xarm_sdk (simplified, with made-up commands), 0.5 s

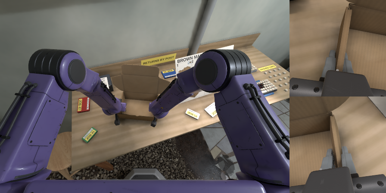R 523 -76 808, 53 -5 -85, -10 -99 -1, 20. L 540 151 787, 51 -4 -86, -10 -99 -1, 14. Base. Head 0 55. Camera 119 0 1498, 58 0 -82, 0 -100 0
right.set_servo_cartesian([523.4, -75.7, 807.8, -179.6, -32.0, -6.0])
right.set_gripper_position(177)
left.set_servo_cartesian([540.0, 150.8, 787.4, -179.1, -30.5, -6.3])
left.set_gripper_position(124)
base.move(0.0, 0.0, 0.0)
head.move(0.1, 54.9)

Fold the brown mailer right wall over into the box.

right.set_servo_cartesian([524.0, -78.7, 786.4, -181.1, -31.8, -5.3])
right.set_gripper_position(110)
left.set_servo_cartesian([541.5, 150.8, 782.1, -179.0, -31.5, -6.6])
left.set_gripper_position(103)
base.move(-0.1, 0.0, 0.0)
